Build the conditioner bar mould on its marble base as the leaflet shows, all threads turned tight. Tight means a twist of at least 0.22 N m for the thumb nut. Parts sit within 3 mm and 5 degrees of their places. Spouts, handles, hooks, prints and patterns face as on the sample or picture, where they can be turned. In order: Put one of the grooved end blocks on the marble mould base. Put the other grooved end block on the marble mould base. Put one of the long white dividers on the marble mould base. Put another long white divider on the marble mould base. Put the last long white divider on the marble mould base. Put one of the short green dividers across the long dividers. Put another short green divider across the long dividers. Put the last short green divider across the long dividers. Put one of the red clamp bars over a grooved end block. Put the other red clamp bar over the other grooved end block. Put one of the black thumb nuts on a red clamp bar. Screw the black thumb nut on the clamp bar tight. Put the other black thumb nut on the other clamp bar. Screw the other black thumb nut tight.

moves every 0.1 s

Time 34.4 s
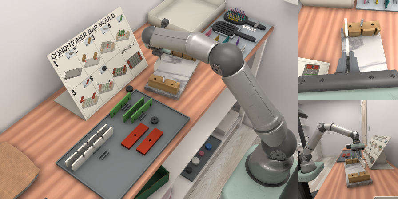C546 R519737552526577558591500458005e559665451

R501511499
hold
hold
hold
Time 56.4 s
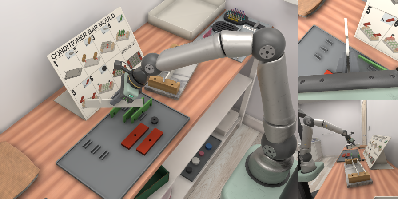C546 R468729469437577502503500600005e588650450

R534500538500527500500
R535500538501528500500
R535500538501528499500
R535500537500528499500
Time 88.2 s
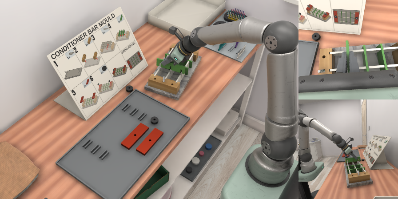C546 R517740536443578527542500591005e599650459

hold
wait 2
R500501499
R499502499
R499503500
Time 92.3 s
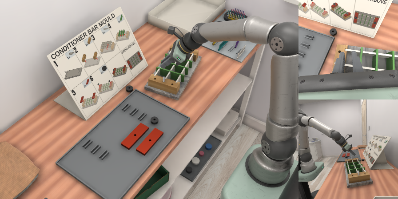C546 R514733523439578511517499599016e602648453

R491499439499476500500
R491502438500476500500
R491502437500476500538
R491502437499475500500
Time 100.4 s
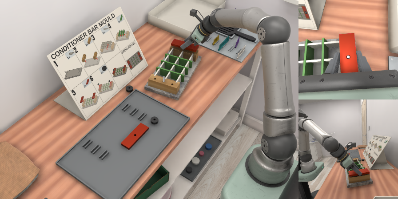C546 R541744573445579526542500591039e601660480

R500505500
R500505500
R500506500
R501505500
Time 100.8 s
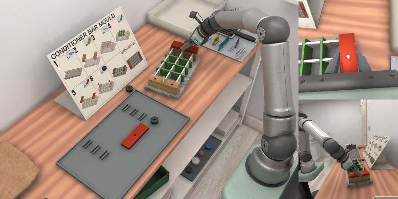C546 R541746573445579526542500591039e601660481

hold
hold
hold
R500500499499500500511
hold
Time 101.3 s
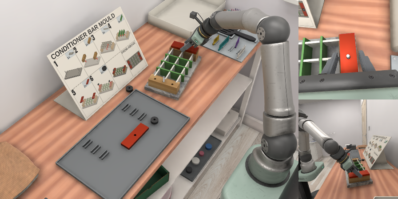C546 R541746573444579525542501591050e601660481

hold
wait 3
R500488500
R499476498501499500500
R493468487501495500500
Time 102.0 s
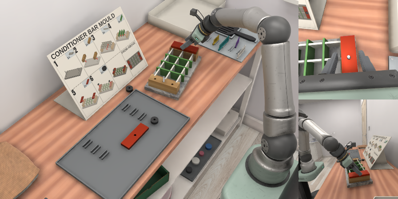C546 R541743573444579525542500591050e601659479

R487469474500490500500
R480480457500485500500
R474494445500483500500
R472500441499482500500
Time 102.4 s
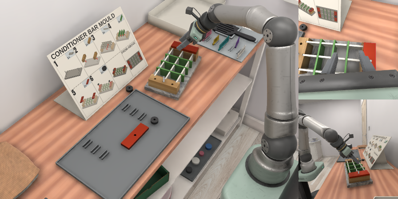C546 R533733555440579514522500597050e602654469

R473501441499481499500
R473502441500481499500
R473501440500481500504
R473501440499481500500
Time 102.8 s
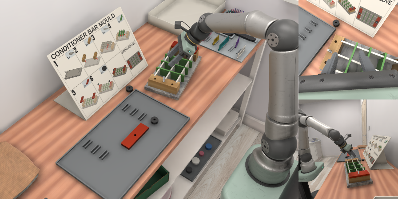C546 R521733528440580496493500600052e602650461

R474501441500482500500
R473501440500482500500
R474501440499481500500
R474501441499481500500
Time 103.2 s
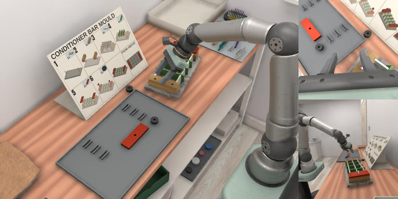C546 R509734502443580479466500594054e600649455

R474501441500482500500
R475501441500482500500
R475503441500481500500
R475510443500481500500
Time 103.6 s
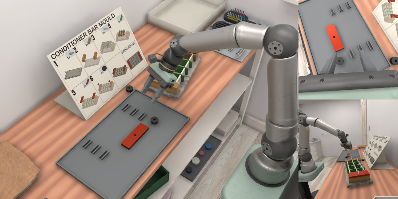C546 R498734475451580464441500581054e596649453

R476519448500482500500
R481528459499484500500
R486534470499486500500
R491531482500491500500
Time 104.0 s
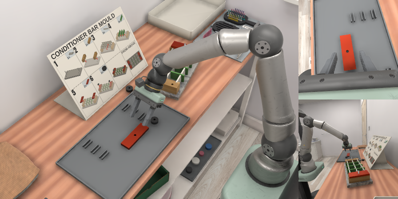C546 R490746456462580453423501563054e586653459

R494523490500495501500
R498512496
R500504499500499500500
hold
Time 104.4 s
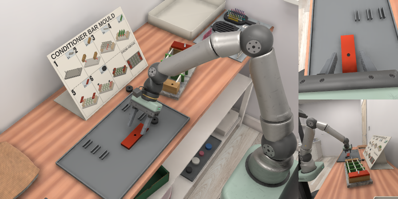C546 R488752453464579451419500559054e582656463

hold
R499505499
R497511498
R497513497
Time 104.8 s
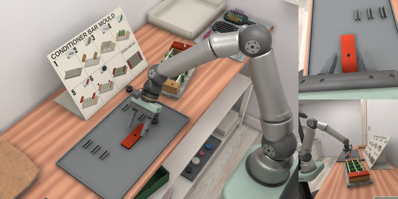C546 R488754453464580451419500559054e581657464

R498513497
R498511497
R498509498
hold
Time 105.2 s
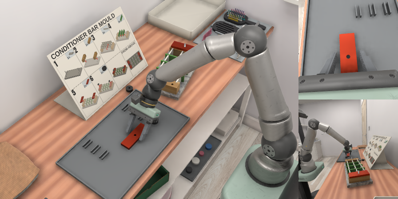C546 R487760452464580451419500559054e579659466

R499501500
R499500500500500500460
R500500500500500500460
R500500500500500500460
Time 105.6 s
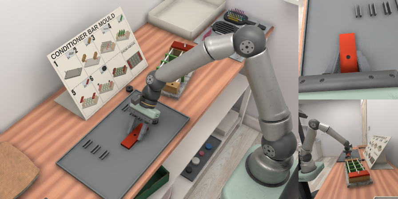C546 R487760452464579451419500559039e578659466

R500500500500500500490
R500500500500500500490
R500500500500500500490
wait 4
R500489500
R500476500500502500500
R500465501500508500500
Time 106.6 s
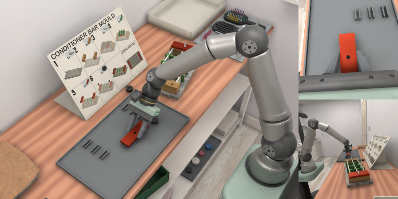C546 R487755452464580451420500560039e580657463

R499458504500515500500
R504455513500522500500
R509458525500527500500
R515471539500528500500
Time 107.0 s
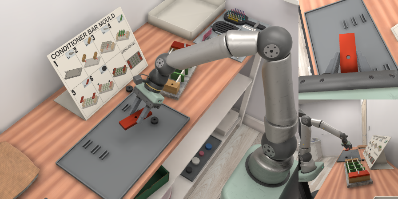C546 R488736458450580466443500582039e593649449

R521487550500528500500
R524496555500528500500
R525498555500528500500
R524499554500528500500
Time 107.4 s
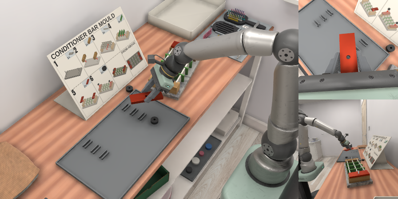C546 R498733481440580489483500599039e601646442

R525499554500528500500
R526499554500528499500
R526499553500527499500
R523502547501524500500
